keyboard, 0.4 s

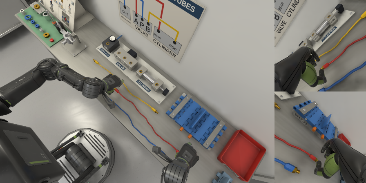R 214 754 -11, 10 99 -10, 71 0 70, 16, tips 17 25 107, 17 69 107, 6 44 74, -10 40 66, -21 39 60. L -114 750 317, -9 99 10, -71 1 -70, 16, tips 17 -25 107, 17 -69 108, 6 -44 74, -10 -40 66, -21 -39 60. Base. Camera 789, 1 93 37, 100 -1 0

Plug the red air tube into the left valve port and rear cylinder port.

R> a9 f31 w3 k1 j1 L> d3 f33 w2 k1 j1
